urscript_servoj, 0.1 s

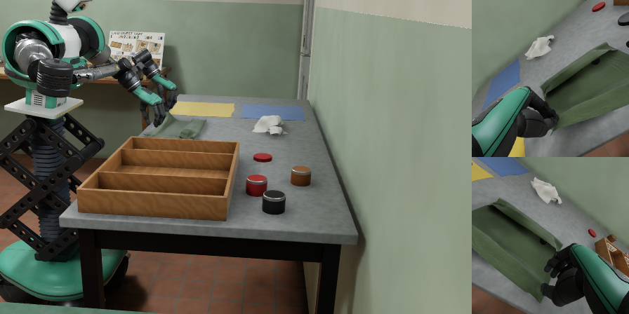R joints 83 57 -87 136 41 -81 84, 425 -108 891, 0 5 -100, 100 -1 0, 19, tips 15 29 124, 22 65 126, 4 62 125, -13 64 122, -28 65 110. L joints 42 42 -45 135 27 -97 61, 430 102 898, 0 -6 -100, -100 0 0, 0, tips 16 -46 124, 23 -51 126, 8 -48 125, -13 -47 122, -28 -49 109. Torso joints 226. Base. Camera 841 -1762 1325, -6 95 -32, 100 8 3
servoj([1.4488, 0.9921, -1.5186, 2.3761, 0.7093, -1.4074, 1.4637]) # right
rq_move(205) # right
set_thumb([0.015, 0.029, 0.124]) # right
set_index([0.022, 0.065, 0.126]) # right
set_middle([0.004, 0.062, 0.125]) # right
set_ring([-0.013, 0.064, 0.122]) # right
set_little([-0.028, 0.065, 0.110]) # right
servoj([0.7323, 0.7369, -0.7847, 2.3550, 0.4788, -1.6914, 1.0641]) # left
rq_move(255) # left
set_thumb([0.016, -0.046, 0.124]) # left
set_index([0.023, -0.051, 0.126]) # left
set_middle([0.008, -0.048, 0.125]) # left
set_ring([-0.013, -0.047, 0.122]) # left
set_little([-0.028, -0.049, 0.109]) # left
set_torso([0.226])
set_base([0.000, 0.000, 0.0000])

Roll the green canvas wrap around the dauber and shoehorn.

servoj([1.4346, 0.9826, -1.5278, 2.3936, 0.6862, -1.4441, 1.5039]) # right
rq_move(173) # right
set_thumb([0.014, 0.024, 0.124]) # right
set_index([0.021, 0.070, 0.126]) # right
set_middle([0.003, 0.069, 0.125]) # right
set_ring([-0.013, 0.070, 0.121]) # right
set_little([-0.027, 0.072, 0.110]) # right
set_thumb([0.019, -0.075, 0.107]) # left
set_index([0.019, -0.031, 0.117]) # left
set_middle([0.005, -0.039, 0.120]) # left
set_base([0.000, 0.000, -0.0001])
